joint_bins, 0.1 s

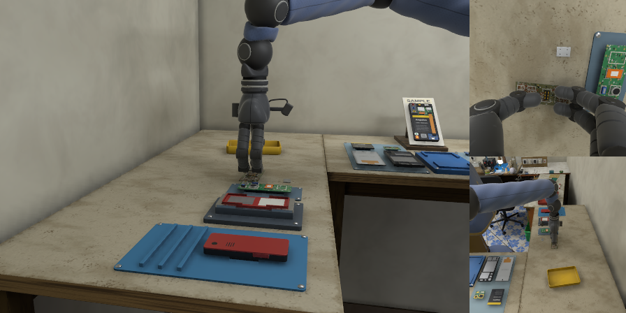R joints 122 45 -122 110 -75 18 59, 724 -310 18, 0 0 -100, -3 100 0, 20, tips 0 -22 158, 15 20 160, -15 21 160. Torso joints 462. Camera 573 552 251, 22 -95 -23, -97 -22 1

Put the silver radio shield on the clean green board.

130 130 129 133 127 128 129 35 128 128 128 128 128 128 128 128 128 128
